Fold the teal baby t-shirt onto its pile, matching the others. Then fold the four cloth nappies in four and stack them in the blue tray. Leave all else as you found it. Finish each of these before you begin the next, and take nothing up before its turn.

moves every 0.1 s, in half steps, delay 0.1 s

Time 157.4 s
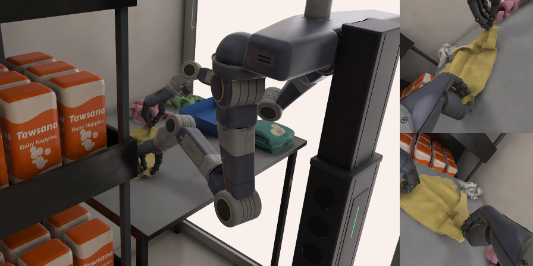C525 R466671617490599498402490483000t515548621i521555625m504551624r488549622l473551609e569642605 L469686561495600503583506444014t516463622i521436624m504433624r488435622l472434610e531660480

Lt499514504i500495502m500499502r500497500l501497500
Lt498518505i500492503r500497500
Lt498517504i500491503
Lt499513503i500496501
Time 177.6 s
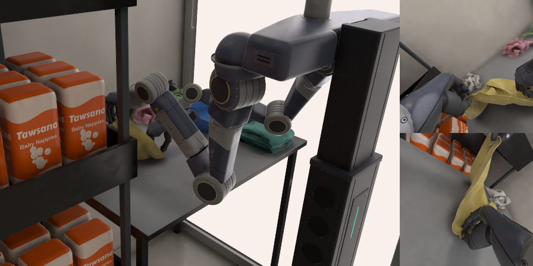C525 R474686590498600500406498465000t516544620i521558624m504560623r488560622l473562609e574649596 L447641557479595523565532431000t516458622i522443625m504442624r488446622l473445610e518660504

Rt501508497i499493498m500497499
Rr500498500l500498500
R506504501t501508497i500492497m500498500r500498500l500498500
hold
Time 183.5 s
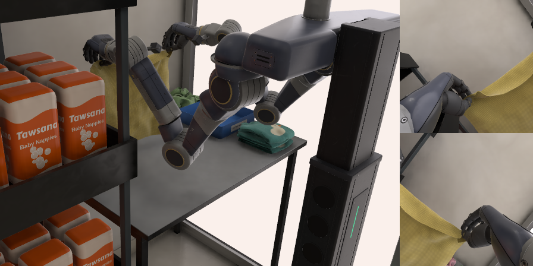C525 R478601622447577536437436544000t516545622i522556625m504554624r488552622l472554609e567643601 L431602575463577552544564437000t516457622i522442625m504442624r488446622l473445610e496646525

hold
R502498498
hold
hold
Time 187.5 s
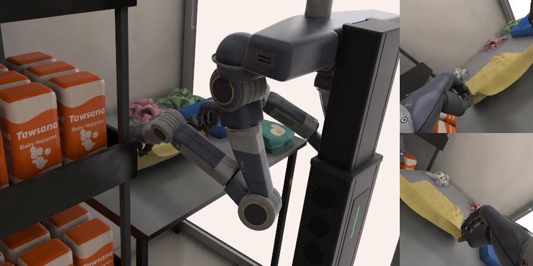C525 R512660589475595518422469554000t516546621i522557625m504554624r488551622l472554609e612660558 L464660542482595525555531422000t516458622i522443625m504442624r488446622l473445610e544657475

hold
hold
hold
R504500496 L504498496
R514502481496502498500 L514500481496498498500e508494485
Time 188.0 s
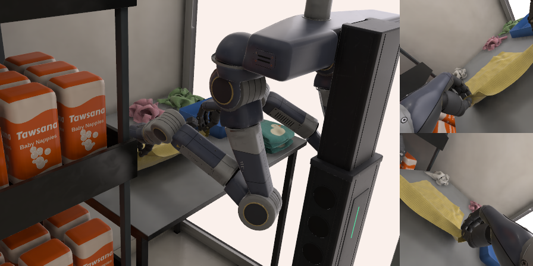C525 R512660590475595518422469554000t516546621i522557625m504554624r488551622l472554609e612660558 L464660542482595525555531422000t516458622i522443625m504442624r488446622l473445610e545657475

R521502466495506493500 L521504466493496493500e516490477
R517502470493508489500 L517502472491494493500
R506500484493508489500 L505500486489492493500
R490500503493512491500 L492498503489488493500
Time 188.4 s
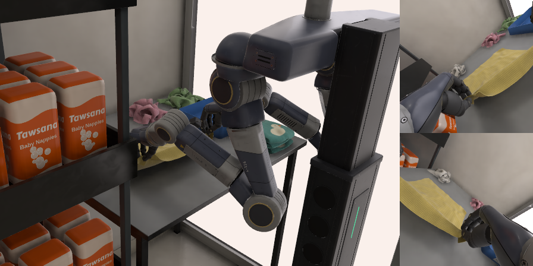C525 R515660584480597515423475558000t516546621i522557625m504554624r488551622l472554609e612660559 L467660537485597521558526423000t516458622i522443625m504442624r488446622l473445610e547655472

R480498516491516491500 L483496514491484493500
R474496524491520491500 L476496524491480491500
R469494527493522491500 L471494527491478491500
R469494529493522491500 L469494529493478493500
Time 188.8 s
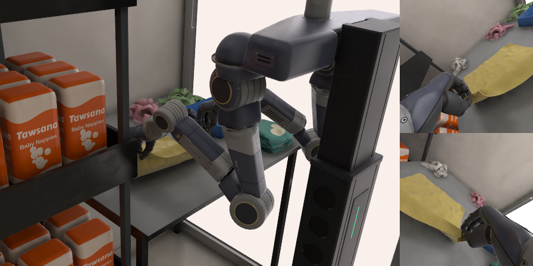C525 R512660587488599511429484568000t516546621i522557625m504554624r488551622l472554609e599661571 L464660539489599512568516428000t516458622i522443625m504442624r488446622l473445610e538659480

R469494529491520491500e432482558 L469494529493480493500
R471496527489518493500e441480548 L471496527493480491500
R473498528489518493500 L473498528493482491500
R476502524489518493500 L476502524491484491500
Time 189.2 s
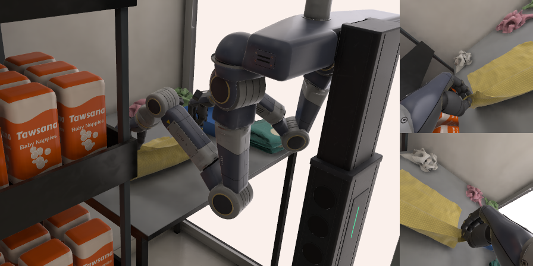C525 R505659593496600506439493579000t516546621i522557625m504553624r488551622l472554609e584657583 L457659545494600505579507440000t516458622i522443625m504442624r488446622l473445610e527661492

R476506522491516493500 L476506522491484489500
R478510524488516495500 L476510524493484489500
R478514524488516495500 L476512524493484489500
R478516524488516495500 L478514524493484489500
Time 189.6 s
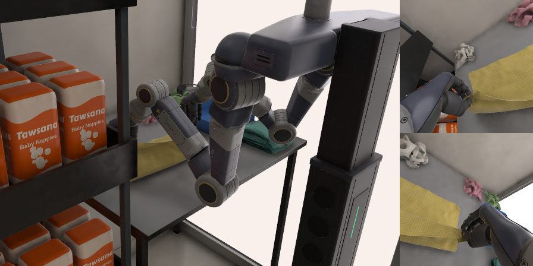C525 R499661598502600497450503587000t516546621i522557625m504553624r488551622l472554609e575653587 L451661550503600499586497450000t516458622i522443625m504442624r488446622l473445610e519660503

R476516524488514495500l500499500 L478516524495486489500
R476516524488514495500 L476516522495486489500
R478516524488514495500 L476518520495486487500
R480518524488514497500 L478518522495486487500
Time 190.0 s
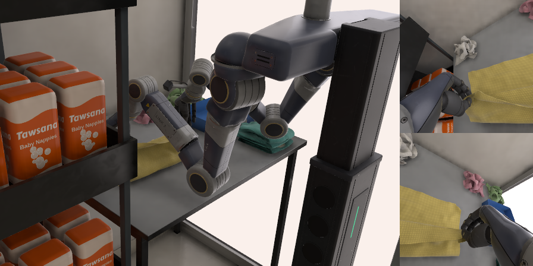C525 R493665603506599488461513591000t516546621i522557625m504553624r488551622l472553609e569650590 L446665555512599495591487460000t516458622i522443625m504442624r488446622l473445610e513657511

R480520522488512497500 L478518522495488489500
R480520522488512497500 L478520520497488492500
R480522522490512497500 L478522520497488492500
R480524522490512497500 L478524520497488490500
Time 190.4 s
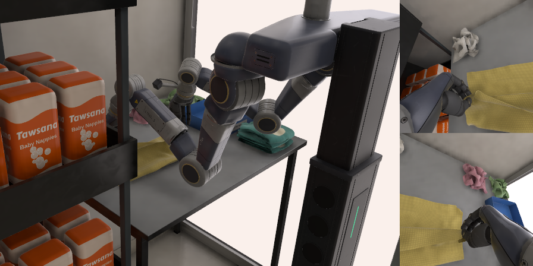C525 R488669608507597478470523593000t516546621i522557625m504553624r488551622l472553609e564646591 L441669560521597493593477470000t516458622i522443625m504442624r488446622l473445610e508654518

R480526522490512499500 L478526520497488490500
R482528522490510499500 L478526518497488490500
R482528522490510499500 L480528518499490490500
R482528522490510499500 L482530518499490490500
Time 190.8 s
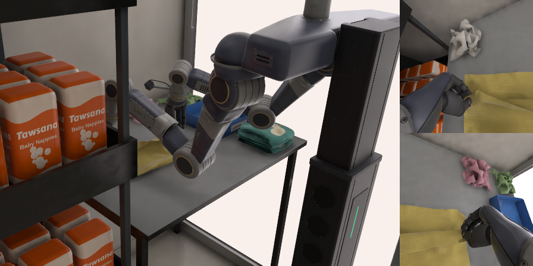C525 R483675612507595470479531593000t516546621i522557625m504553624r488551622l472553609e560643593 L436675564530595493593469479000t516458622i522443625m504442624r488446622l473445610e503651523

R482528520490510499500 L482528516499490492500
R491518511 L489516509498494496500
L498504502
hold
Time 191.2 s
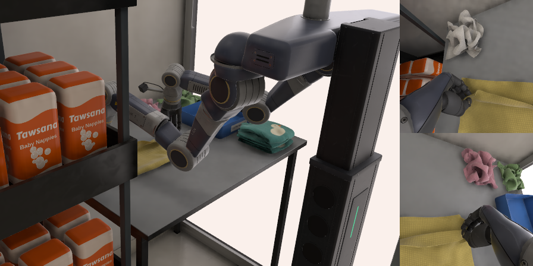C525 R479681616507593463485538591000t516546621i522557625m504553624r488551622l472553609e556640594 L432681568537593494591462485000t516458622i522443625m504442624r488446622l473445610e500647526

hold
hold
L502500500
R500500504 L498502504
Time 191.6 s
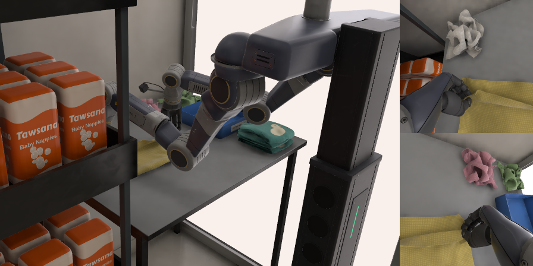C525 R480681616506593463485537592000t516546621i522557625m504553624r488551622l472553609e556640594 L432681568537593494592463485000t516458622i522443625m504442624r488446622l473445610e500648526

R497504512 L491504505
R497504512t501509496m500498499l500501500 L491504505
R499502506t500502499i499494498m500501500r500502500l500503500 L496500504
Rt499492502i499501500m500505501r500507500l500507500 L500498500t501489496i499508497l500499500
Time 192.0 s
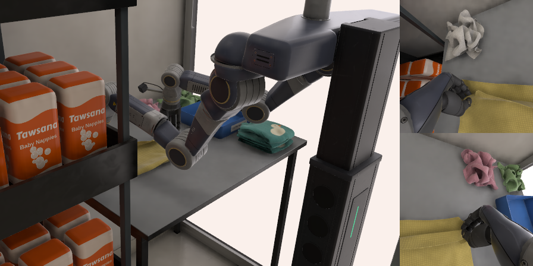C525 R479682618506593463485537592000t516546621i522557625m504553624r488551622l472553609e556639594 L431682569537593494592463485000t516458622i522443625m504442624r488446622l473445610e499647527

Rt499489503i499503500m500506501r500508500l499508500 Lt500497499i499504499m500501500r500498500l500497500
Rt499489503l500506500 Lt500505502i499499500m500499501r500495500l500494500
R502498498t500494501 Lt499508503i500498501m500498501r500494500l500494500
Rt500495500i500503500m500504500r500504500l501504500 Lt499512502i500494500m500495500r500493500l500494500
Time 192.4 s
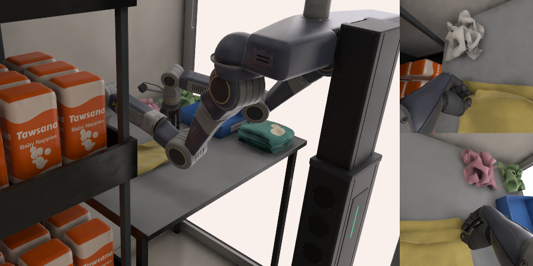C525 R479682618506593463485537592008t515536624i521559625m504559625r488559622l472561609e555639594 L430682569537593494592463485001t516459622i521443625m504442625r488444622l473442609e498647527

Rm500503500 Lt500508501i500495500m500496500
Rt500498500 Lt500504500i500497500m500498500
hold
R502498500t500497500i500503500m500503500r500503500l500503500 L502496500t500502500i500498500m500498500r500498500l500497500
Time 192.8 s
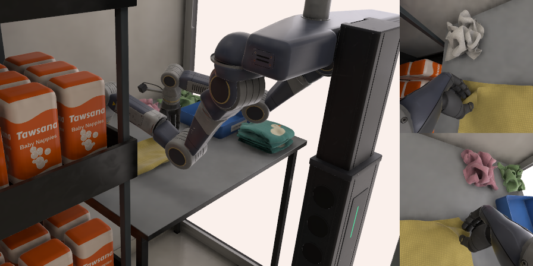C525 R479682618506593463485537592016t515531624i521562625m504562625r488563622l473565609e555639594 L430682569537593494592463485016t515469624i521437625m504438625r487437622l472436610e498647527

Li500498500
Rr500502500
R502498498 Lm500499500
Rt500497500i500503500m500503500r500502500l500503500 Lt500503500i500497500m500497500r500497500l500497500
L502498498
R502498500r500502500
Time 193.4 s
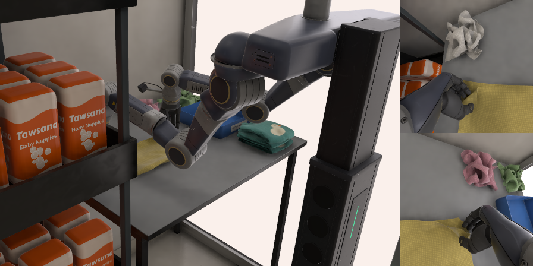C525 R479682618506593463485537592022t515528624i521565625m504565625r488566622l473568609e555639594 L430682569537593494592463485021t515471624i521435625m504435625r487435622l472433610e498646527

hold
Rt500497500i500503500m500503500r500503500l500503500 Lt500503500i500497500m500497500r500497500l500497500
hold
hold
R502498498
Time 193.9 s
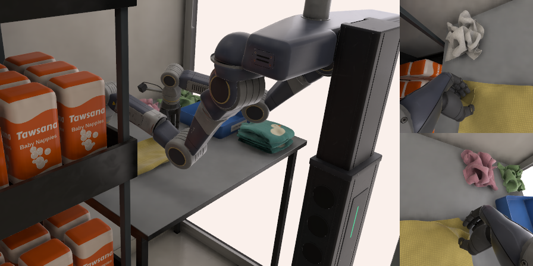C525 R479682618506593463485537592031t514524624i521569625m504570625r488570622l472572609e555639594 L430682569537593494592463485030t515476624i521430625m504431625r487430622l472428610e498646527

R500498504504498502500 L496498502502502504500
R494498518512492503500 L485498509505508511500
R489500527516488504500 L477498512504512517500
R487500529518488504500 L473498511504512519500
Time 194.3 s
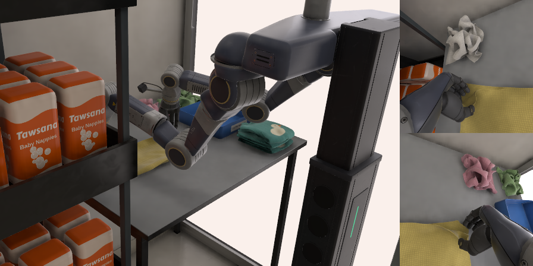C525 R477682621506595469481532593032t514524624i521570625m504570625r488570622l472573609e556639595 L428682570532595494593468481031t515476624i521430625m504430625r487430622l472428610e498647526

R489500527518488506500 L473498511506512519500
R489500527520488506500 L475498512506512519500
R489500527520488504500 L475498512504512519500
R489500527518488504500 L475500512504512519500
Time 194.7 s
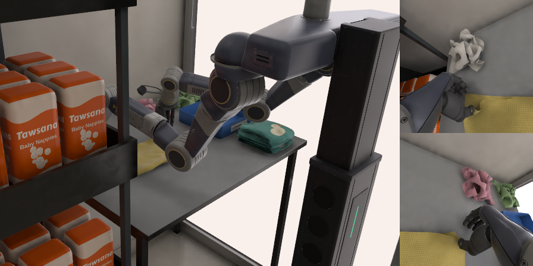C525 R474682628505598482471518594032t514524624i521570625m504570625r488570622l472573609e556639596 L421682573518598495594482471031t515476624i521430625m504430625r487430622l472428610e498648525

R492492521516486506500 L483492510507514515500
R499478506512482505500 L497478506505520511500
R506466497510478505500 L508466501505522511500
R507462495508476505500 L510464499505522509500
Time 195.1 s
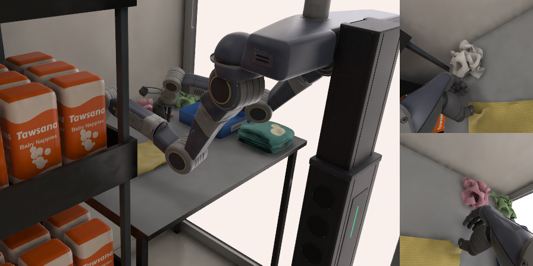C525 R472679631503600493459508591032t514524624i521570625m504570625r488570622l472573609e558640597 L417679575507600497591492459031t515476624i521430625m504430625r487430622l472428610e499649523

R507464495508476505500e519506512 L510466499505522509500
R504464496508478505500 L510466499505522509500
R514462485508476505500 L520460496503526506500
R530454465506470505500 L535452489504528504500
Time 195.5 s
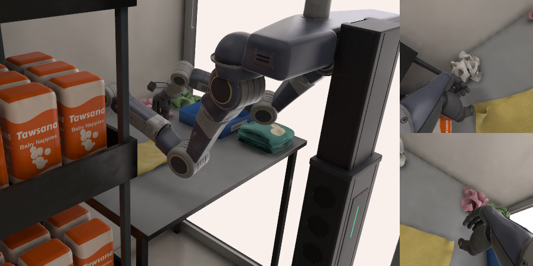C525 R473672631500600499444501583032t514524624i521570625m504570625r488570622l472573609e563642599 L419671575500600500583500444031t515476624i521430625m504430625r487430622l472428610e500650521

R541446450504468504500 L548448483506530505500
R544444446504466504500 L552446481506530505500
R542446446504466504500 L550446481504530504500
R541448448504466502500 L550446483504530502500
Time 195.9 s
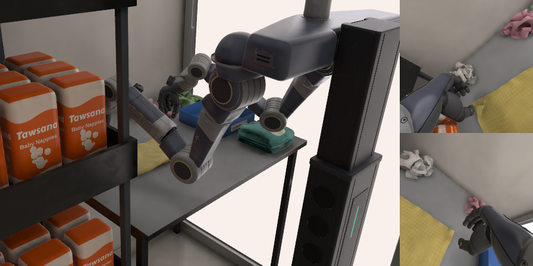C525 R481660620496600503425495566032t514524624i521570625m504570625r488570622l472573609e571647597 L429660572496600504568505427031t515476624i521430625m504430625r487430622l472428610e502652517

R532460461504474502500 L540460486502524500500
R516482481 L519480492500512500500
hold
hold
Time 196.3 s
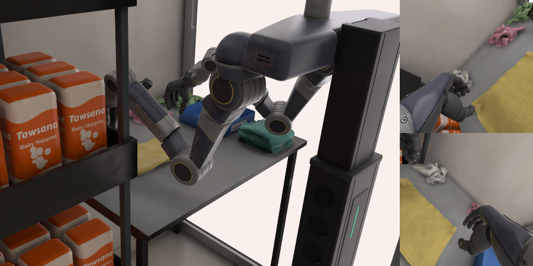C525 R487654614494600505416492554032t514524624i521570625m504570625r488570622l472573609e576650596 L435653569496600505557507418031t515476624i521430625m504430625r487430622l472428610e502653516

hold
R502498498
hold
R502496496
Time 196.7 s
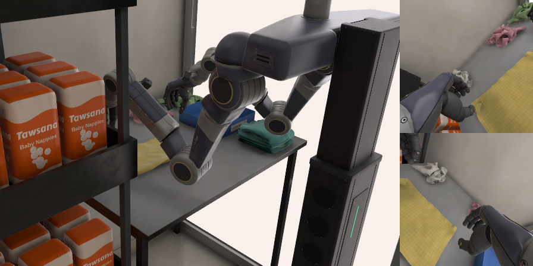C525 R487654614494600504416493554032t514524624i521570625m504570625r488570622l472573609e575650596 L435653570496600505557507418031t515476624i521430625m504430625r487430622l472428610e502653516

hold
hold
hold
R491508489500484500500t501499500i500501500m500501500r500502500l500501500 L518504482506504503500
R482516478500470498500t501497500i500503500m500502500r500503500l500502500 L536510465510506505500
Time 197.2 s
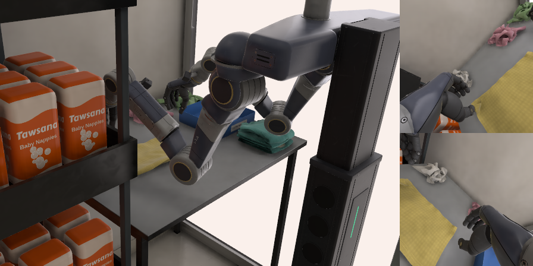C525 R487653614494600504416493554032t514524624i521570625m504570625r488570622l472573609e575650596 L435653570496600505557507418031t515476624i521430625m504430625r487430622l472428610e502653516

R481520472500464498500l500502500 L543512456512506505500
R479518472500464500500t500497500i500503500m500503500r500503500l500503500 L541512456512508505500
R478520474500464500500 L540514458510508505500
R478520474500464500500t500497500i500502500m500503500r500502500l500503500 L540514458510508505500
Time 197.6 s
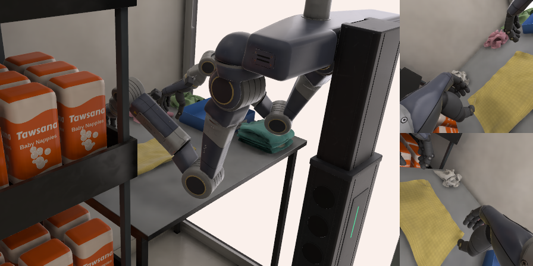C525 R482658608494600503405494532037t515521624i521573625m504573625r488573622l472575609e575650596 L443656562492599514552516416031t515476624i521430625m504430625r487430622l472428610e512658507

R478518474500464500500 L540512458510508505500
R479518472500464500500t500497500i500503500m500502500r500502500l500503500 L540512458510508505500
R481520472500466500500i500502500r500502500 L540514458510508505500
R479520472500466500500t500497500i500503500m500503500r500503500l500502500e488488515 L540514460512508505500
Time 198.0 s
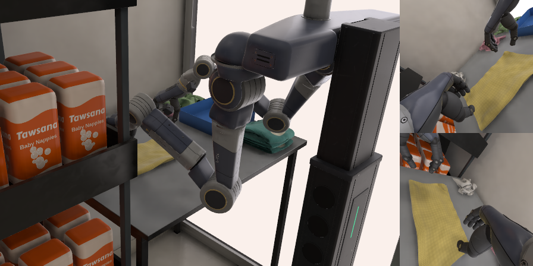C525 R477662603495600501400495505042t515518624i521575625m504576625r488576622l472578610e574648598 L452659553489597521546524415031t515476624i521430625m504430625r487430622l472428610e524661495

R478518474500464500500m500502500 L540512458512508505500
R480518476500464500500t500497500i500503500m500503500r500503500l500502500 L540512458510508505500
R478518474498464500500i500502500 L540514458510508505500
R479520472500466500500t500498500i500502500m500503500r500503500l500503500 L538512462510508505500
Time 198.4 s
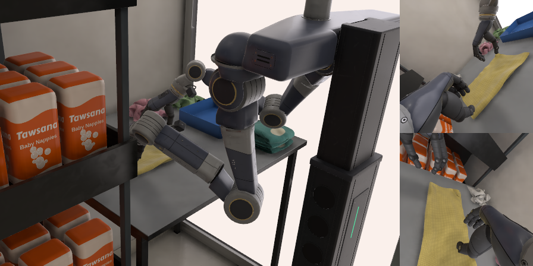C525 R472667597495600500403495478048t515515624i521578625m504578625r488579622l472580610e571645601 L460662544486594530540533414031t515476624i521430625m504430625r487430622l472428610e538660485

R479520472500466500500 L524508476
R478520474500464500500t500497500i500503500m500502500r500503500l500503500
R478520474500464498500i500502500 L502500500
R478520474500466498500t500497500i500503500m500502500r500502500l500502500
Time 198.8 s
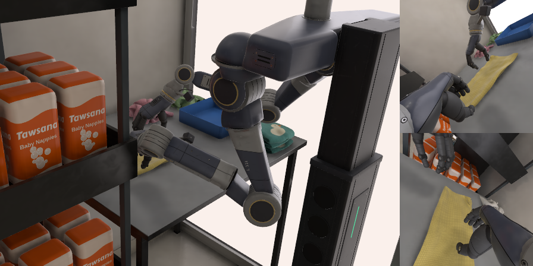C525 R467671591496600499412496453053t515513624i521580625m504581625r488582622l472584610e564641602 L465663539485593534536537415031t515476624i521430625m504430625r487430622l472428610e547657479

R478518474500466500500m500502500
R482518474500466500500r500501500
R490522483500480500500
R498526496
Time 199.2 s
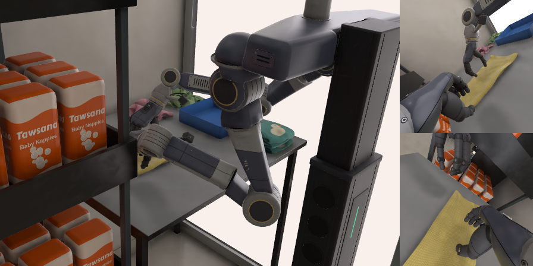C525 R462676585498600498427497431058t515511624i521583625m504583625r487583622l472586610e556635601 L465664539486593534536537415031t515476624i521430625m504430625r487430622l472428610e546657480

R502528500
R504528500
R502530500
R502528500
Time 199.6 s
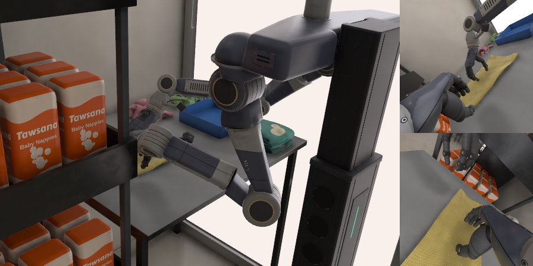C525 R462682584498600498429497430058t515510624i521583625m504583625r487584622l472586610e555636599 L465663539486593534536537415031t515476624i521430625m504430625r487430622l472428610e546657480

R502516498
R504506498500498500500
R504506500t500505500i500498500m500499500r500494500l501494500
Rt501512500i500494500m500497500
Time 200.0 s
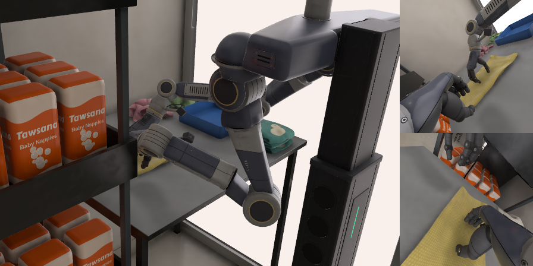C525 R461685584498600498429497429059t515510624i521583625m504583625r487584622l472586610e555636598 L465663539486593534536537415031t515476624i521430625m504430625r487430622l472428610e546657480

Rt501519499i500491500m500495500
Rt501519498i500492499m500495499r500497500l500498500
Rt501516498i500492499m500494499r500496500l500496500
Rt501507499m500494499r500493500l500494500
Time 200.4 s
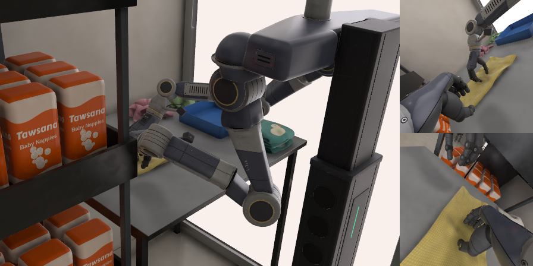C525 R461685585498600498430497429038t515524623i521575625m504579625r487578622l473579610e555636598 L465664539486593534536537415031t515476624i521430625m504430625r487430622l472428610e546657480

Rt500500501m500496500r500493500l500494500
Rt500496501m500497500r500494500l500495500
Ri500500501r500498500
Rt499492502i500503501m500501501r500503500l500502500
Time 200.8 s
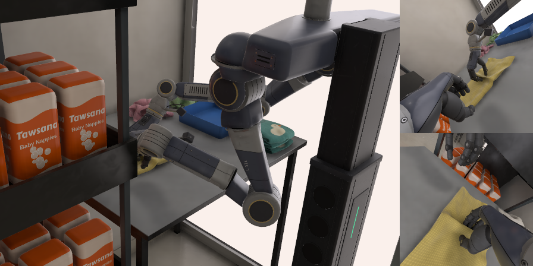C525 R461686584498600498430497429026t516531622i521570624m504573624r488570622l473573610e555636598 L465663539486593534536537415031t515476624i521430625m504430625r487430622l472428610e546657480

Rt499488502i500506501m500504501r500507500l500507500
Rt499487502i500506500m500504501r500508500l500508500
Rt500487501i500504500
Rt500488501i500502500
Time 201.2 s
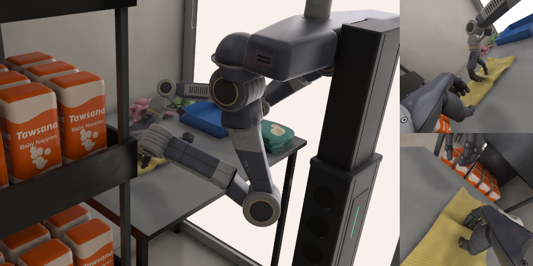C525 R461685584498600498430497429036t515525624i521575625m504576625r487575622l473578610e555636598 L465663539486593534536537415031t515476624i521430625m504430625r487430622l472428610e546657480

Rt500489501m500501500
Rt500490501
Rt500502500i500498500m500499500r500493500l500494500
Rt501511499i500495499m500497499
